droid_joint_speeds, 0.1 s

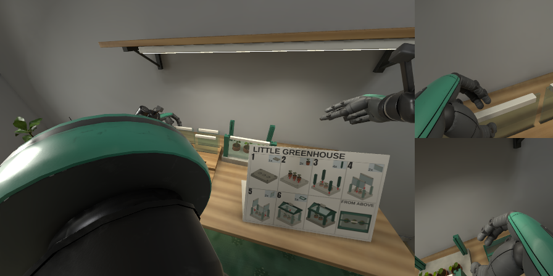R joints 94 3 -83 61 81 -40 70, 588 227 368, -12 73 -67, 99 15 -1, 35, tips 15 22 124, 24 72 125, 6 72 125, -10 40 66, -21 39 59. L joints -7 49 71 53 71 -69 -27, 255 793 142, 44 -24 -86, -71 -69 -17, 30, tips 15 -25 125, 24 -70 126, 6 -69 125, -10 -40 66, -21 -39 59. Torso joints 334. Base. Head 60 35. Camera 64 76 586, 39 70 -60, 86 -51 -4

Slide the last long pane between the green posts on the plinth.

[0.00, 0.00, 0.00, 0.01, 0.00, 0.00, 0.01, 0.63, 0.000, 0.000, 0.000, 0.000, 0.000, 0.000, 0.000, 0.000, 0.000, 0.000, 0.000, 0.000, 0.000, 0.000, 0.000, 0.00, 0.00, 0.00, 0.01, 0.00, 0.00, 0.00, 0.76, 0.004, -0.053, -0.004, 0.000, 0.059, 0.000, 0.000, 0.055, -0.002, 0.000, 0.000, 0.000, 0.000, 0.000, 0.000, 0.000, 0.000, 0.000, 0.00, 0.00, 0.00]
